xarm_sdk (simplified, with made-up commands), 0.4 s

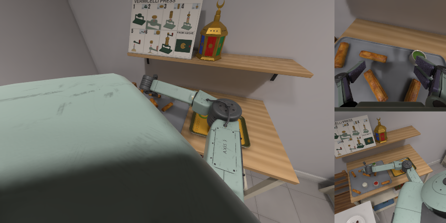R 512 670 81, 54 52 -66, 74 -66 8, 114. Base. Head 58 42. Camera 200 71 514, 39 63 -67, 85 -53 0
arm.set_servo_cartesian([512.4, 669.8, 81.5, 173.0, -48.0, 53.6])
arm.set_gripper_position(811)
base.move(0.0, 0.0, 0.0)
head.move(58.1, 42.4)

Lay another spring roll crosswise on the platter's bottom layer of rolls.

arm.set_servo_cartesian([502.4, 741.5, 61.6, 172.4, -48.7, 42.1])
